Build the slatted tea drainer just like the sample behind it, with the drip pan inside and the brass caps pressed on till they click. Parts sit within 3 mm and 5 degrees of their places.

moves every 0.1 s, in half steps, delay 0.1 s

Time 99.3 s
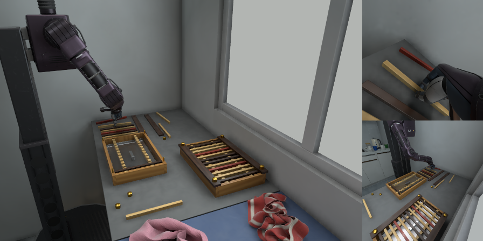C522 R398650601500600500469500595001t512529604i513548605m505537561r491534554l482533549e421582519

Rt502513496r500500498l501500498
Rm500500497r500500498
Rr500500498l500500498
hold
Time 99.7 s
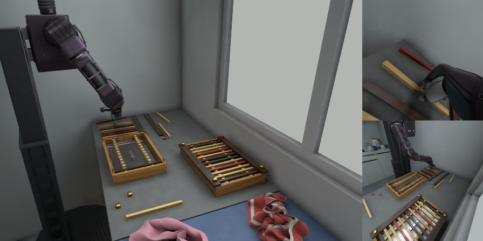C522 R398650601500600500469500595001t512529605i513548605m505537558r492534552l483533547e421582519

Rm500500498r500500498l501499499
Rl501499500
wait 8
R499482498
R500460497
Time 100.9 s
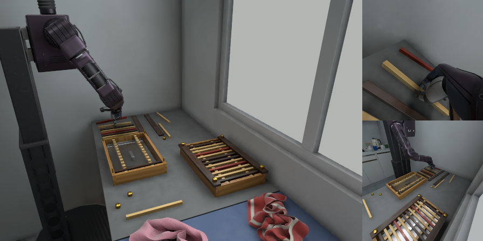C522 R398650601500600500469500595001t513529605i513548605m505537556r492533550l483532546e421582519

R505432487
R512416472
R524416447
R533428425497498500500
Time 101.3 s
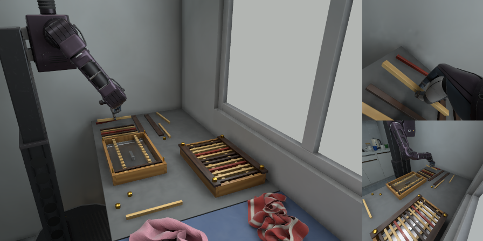C522 R399636597500600501469499595001t513529605i513548605m505537556r492533550l483532546e426581514

R540446408
R543462398
R545480394
R547490393497498500500
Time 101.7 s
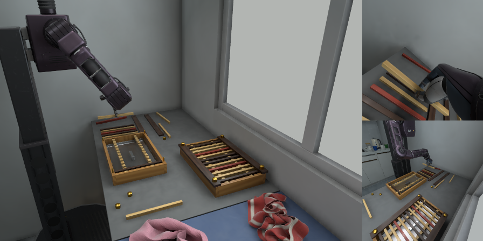C522 R407626579500600500468500595001t513529605i513548605m505537556r492533550l483532546e435576497

R547496393
R547500393497498500500
R545502394e519434406
R547500396
